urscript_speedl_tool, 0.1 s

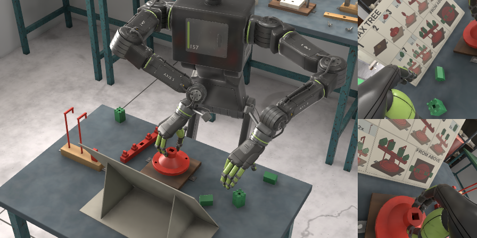R -36 1237 1423, -2 100 -3, -88 -3 -48, 30, tips 15 23 124, 23 69 125, 5 67 125, -10 43 56, -22 42 51. L 182 1195 1255, 1 100 1, 87 -1 50, 96, tips 15 12 123, 21 -106 124, 4 -106 125, -13 -107 122, -28 -104 102. Base. Camera 1327, 0 61 79, 100 1 0

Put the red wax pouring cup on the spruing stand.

speedl(in_tool([0.006, 0.005, 0.039, 0.00, 0.00, 0.00]), a=5) # right
rq_move(216) # right
set_thumb([0.000, 0.000, 0.000]) # right
set_index([0.000, 0.000, 0.000]) # right
set_middle([0.000, 0.000, 0.000]) # right
set_ring([0.000, 0.000, 0.000]) # right
set_little([0.000, 0.000, 0.000]) # right
speedl(in_tool([0.000, 0.000, 0.000, 0.00, 0.00, 0.00]), a=5) # left
rq_move(0) # left
set_thumb([0.000, 0.000, 0.000]) # left
set_index([0.000, 0.000, 0.000]) # left
set_middle([0.000, 0.000, 0.000]) # left
set_ring([0.000, 0.000, 0.000]) # left
set_little([0.000, 0.000, 0.000]) # left
set_base([0.000, 0.000, 0.00])
